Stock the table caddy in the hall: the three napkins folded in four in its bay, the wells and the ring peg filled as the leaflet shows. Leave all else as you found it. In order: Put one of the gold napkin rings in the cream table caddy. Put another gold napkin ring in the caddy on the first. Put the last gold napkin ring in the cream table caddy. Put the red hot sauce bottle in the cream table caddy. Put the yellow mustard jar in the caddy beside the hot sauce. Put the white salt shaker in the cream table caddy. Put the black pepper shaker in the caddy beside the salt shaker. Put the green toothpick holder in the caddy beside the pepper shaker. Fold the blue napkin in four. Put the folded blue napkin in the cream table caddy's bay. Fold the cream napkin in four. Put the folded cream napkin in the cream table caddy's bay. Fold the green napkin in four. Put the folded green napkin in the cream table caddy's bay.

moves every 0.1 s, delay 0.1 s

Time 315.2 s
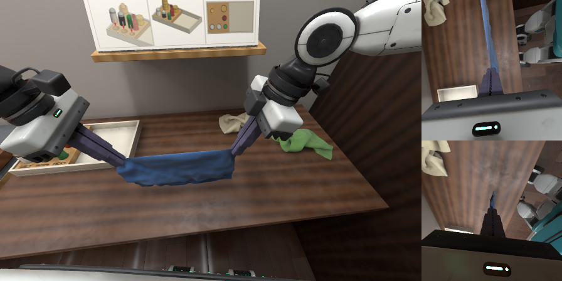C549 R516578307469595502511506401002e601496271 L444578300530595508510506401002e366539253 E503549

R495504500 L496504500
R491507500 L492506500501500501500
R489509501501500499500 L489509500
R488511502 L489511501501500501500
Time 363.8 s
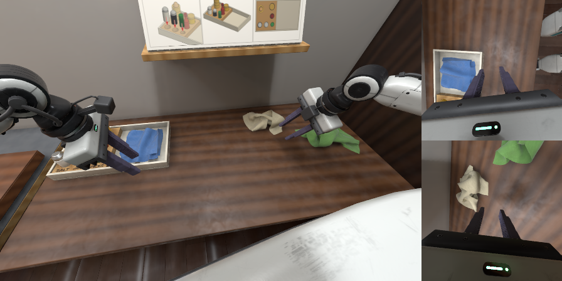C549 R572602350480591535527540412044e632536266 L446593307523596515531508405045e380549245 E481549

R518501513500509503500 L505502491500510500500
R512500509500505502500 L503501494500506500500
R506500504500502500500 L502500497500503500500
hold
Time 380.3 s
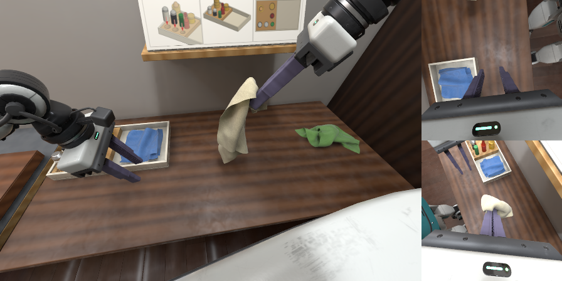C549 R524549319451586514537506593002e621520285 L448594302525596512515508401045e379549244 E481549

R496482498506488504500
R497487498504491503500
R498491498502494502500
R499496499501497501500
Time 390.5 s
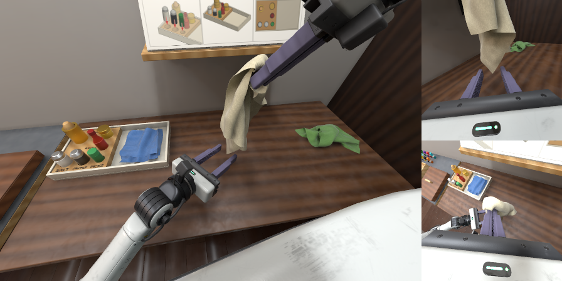C549 R522537318451582530583533545002e621516283 L514599323564526572574500433051e427608220 E481549

L502499502e502500503
Le501499501
hold
L500500500
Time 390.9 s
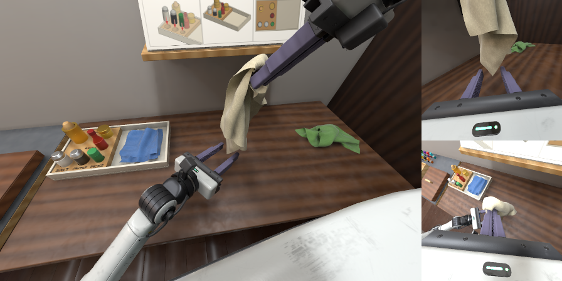C549 R522537318451582530583533545002e621516283 L516598324564526572574500433051e428608221 E481549

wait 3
L500499501
L501498501
L502498502
L502498502
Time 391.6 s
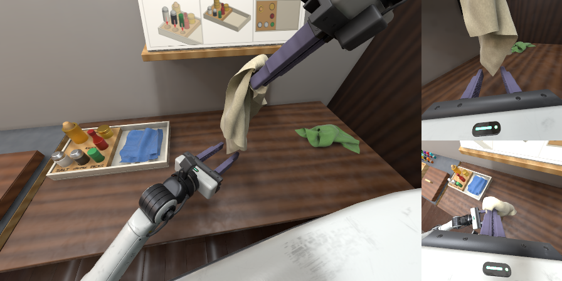C549 R522538318451582530583533545002e621516283 L516598324564526572575500433051e428608221 E481549

L501498502
L501499501
hold
L501500500
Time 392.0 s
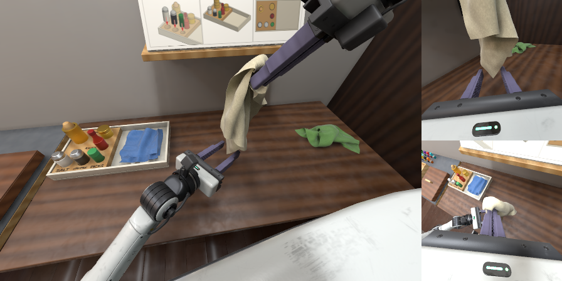C549 R522538318451582530583533545002e621516283 L516597325564526572575500433051e429608222 E481549

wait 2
L500500500500500500460
L500500500500500500460
L500500500500500500460
hold
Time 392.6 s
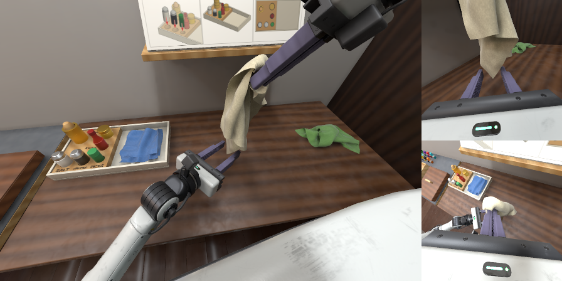C549 R522538318451582530583533545002e621516283 L517597325564526572575500433051e429608222 E481549

hold
L500500500500500500490
L500500500500500500495
L500500500500500500494
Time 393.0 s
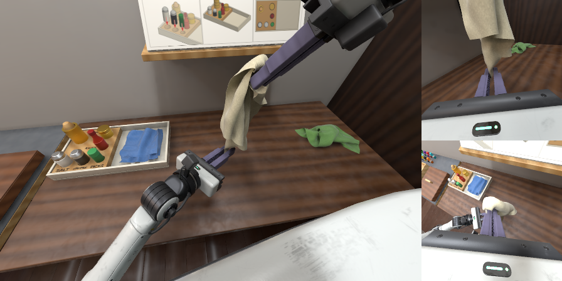C549 R522538318451582530583533545002e621516283 L517597325564526572575500433011e429608222 E481549

L500500500500500500494
hold
hold
hold
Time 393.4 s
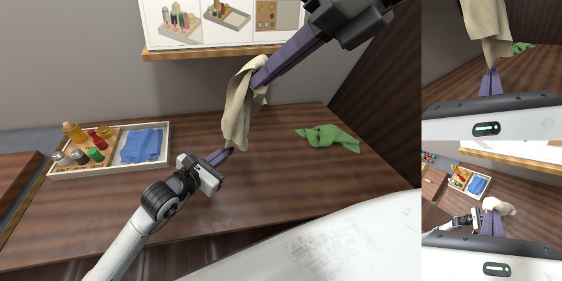C549 R522538318451582530583533545002e621516283 L517597325564526572575500433002e429608222 E481549

hold
hold
hold
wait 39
R500500500501499500500 L497498499500501500500
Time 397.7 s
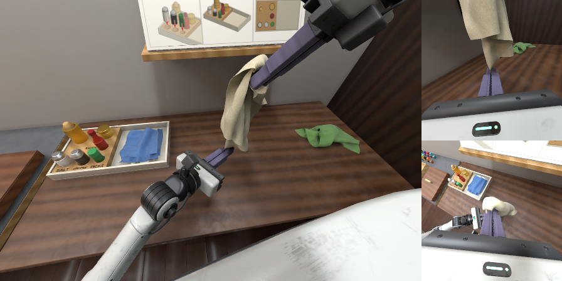C549 R522538318451582530583533545002e621516283 L517597325564526572575500433002e429608222 E481549

R501501500501497500500 L493496497499502501500
R502503500502495499500 L489493495498505502500
R503504500502493499500 L485490494498507502500
R503504501503492498500 L482489493498508502500
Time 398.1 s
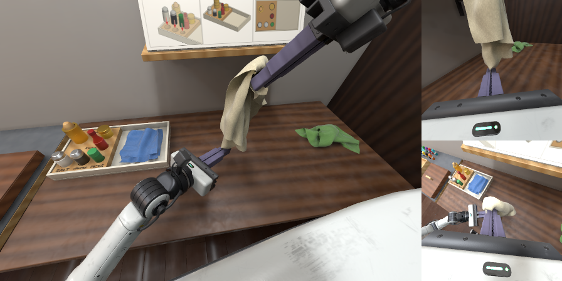C549 R523539318450582529579531552002e622518282 L512594323568529567570500429002e420605226 E481549

R503505501503491498500 L480488492498509503500e459477516
R504505500503491498500 L480487492498510503500e459474515
R504505500503491498500 L480487492498510503500
R504506500503491498500 L480487492498509503500
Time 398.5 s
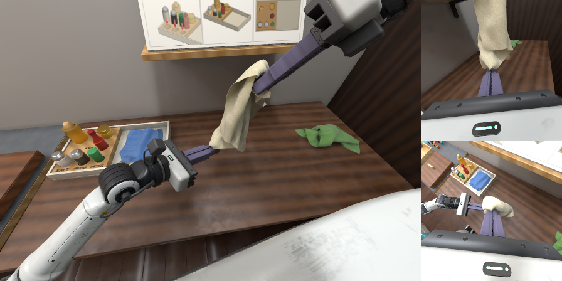C549 R524541318448582526573526563002e623519282 L504590320575534557561500420002e407597231 E481549

R504506501503491499500 L480486492498509503500
R504507500504491499500 L482484492497508503500
R505508499504490498500 L484483492497507503500
R505509499504490498500 L485482491498507504500
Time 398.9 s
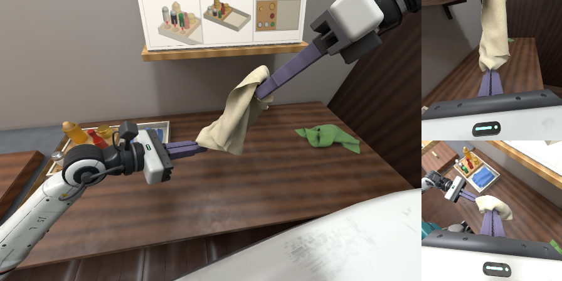C549 R526544318447582523564521574002e625522280 L496583316579539546550500414002e396587234 E481549

R505510499503490499500 L485481492498506505500
R505510499503490499500 L485480492498506505500
R505510499504490499500 L486481492498506504500
R504510499504490499500 L486481493498505504500
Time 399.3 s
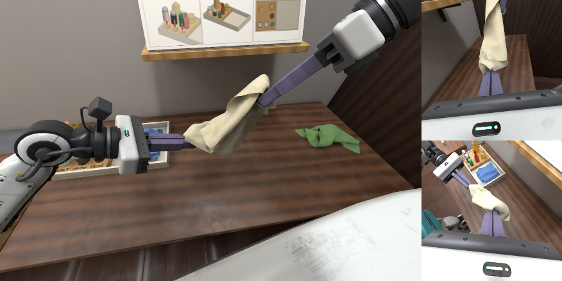C549 R529548318445581518550515585002e627526276 L488573312581547537541501409002e389576238 E481549

R505511499504490498500 L485481492498505505500
R505511499504490498500 L485481492498505505500
R505510499504490499500 L486480492498505504500
R505509499503491499500 L487481493498505504500
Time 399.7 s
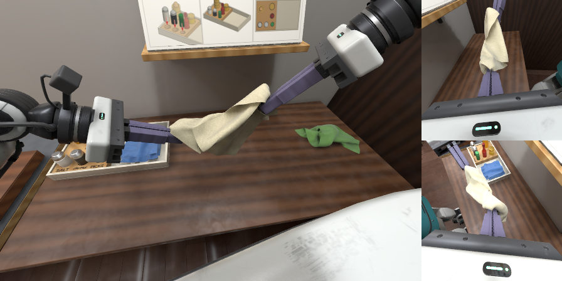C549 R530553318444582515538509592002e628528275 L482566309580553530535501406002e386570241 E481549

R504508499503492499500 L488484494498505504500
R503507499502494499500 L491488495498504503500
R502504499501496499500 L494492497
R501501500501498500500 L497496499
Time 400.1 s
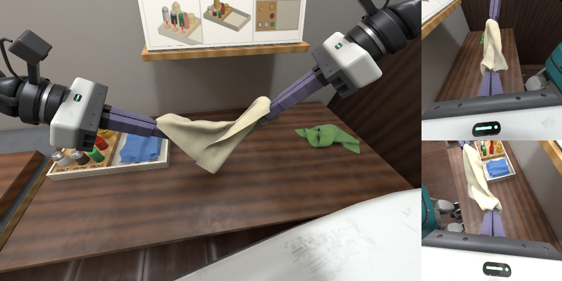C549 R532556317444582512528505596002e629530273 L477559307579557524529500404002e384564244 E481549

R500500500 L499499500500501500500
hold
hold
hold
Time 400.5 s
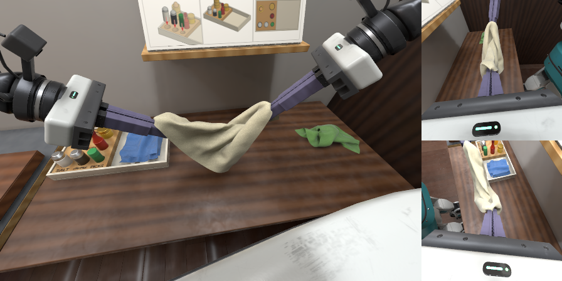C549 R532556317444582512527505596002e629530272 L477559306579557523528500404002e384563244 E481549

hold
hold
hold
hold
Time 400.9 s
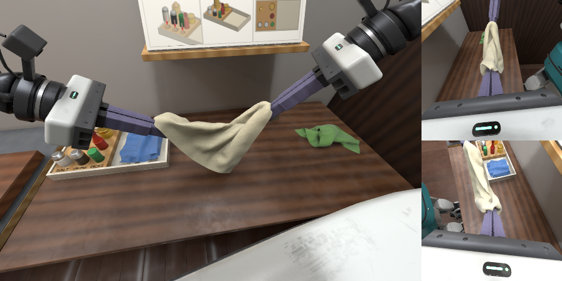C549 R532556317444582512527505596002e629530273 L477559306579557523528500404002e384563244 E481549

hold
hold
hold
hold
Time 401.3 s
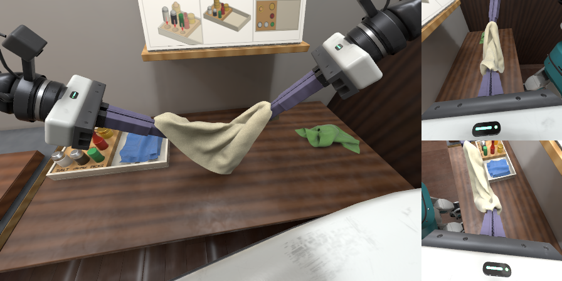C549 R532556317444582512527505596002e629530273 L477559306579557523528500404002e384563244 E481549

hold
hold
hold
hold
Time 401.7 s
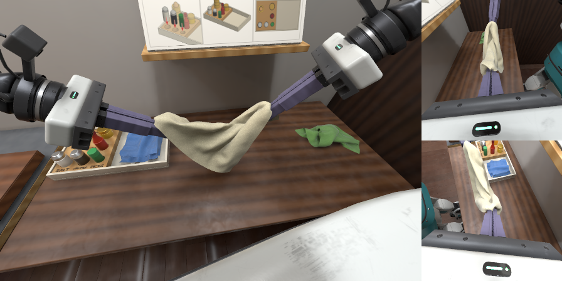C549 R532556317444582512527505596002e629530273 L477559306579557523528500404002e384563244 E481549

hold
hold
hold
hold
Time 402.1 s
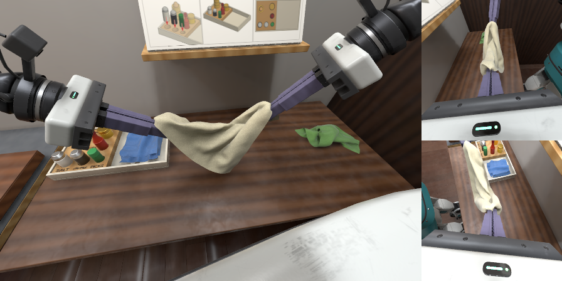C549 R532556317444582512527505596002e629530273 L477559306579557523528500404002e384563244 E481549

hold
hold
hold
R502500500500499500500 L498498499500500501500
R504500500500497500500 L496494499499500502500
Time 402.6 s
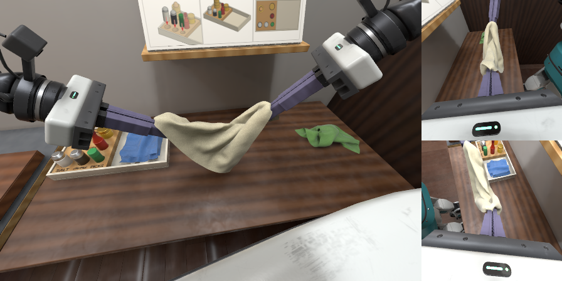C549 R532556317444582511526505596002e629530272 L477558306578558523528500404002e384563244 E481549

R507500500500495500500 L494489499499501504500
R509501500501493500500 L491486499499503505500
R510501499501492499500 L490485498498503506500
R510500499501493499500 L491485498498502506500
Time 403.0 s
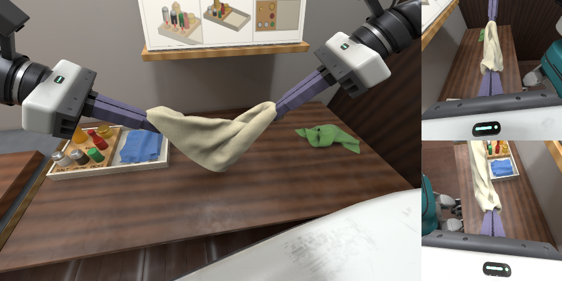C549 R536556317443582507517504599002e630531271 L473553306575564520525500403002e384556248 E481549

R508500499500494500500 L493488499499502504500
R506500500500496500500 L495492500500501502500
L498496500500501501500
hold
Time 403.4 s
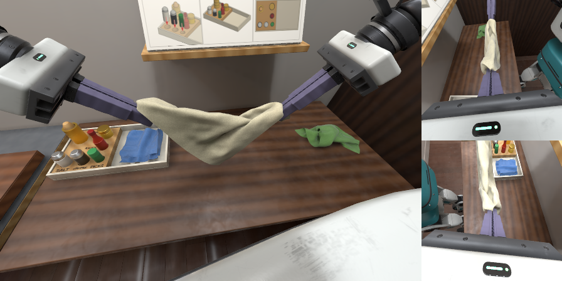C549 R539556317443582503511503599002e630531270 L471549305572567517523500403002e384552250 E481549

hold
hold
hold
hold
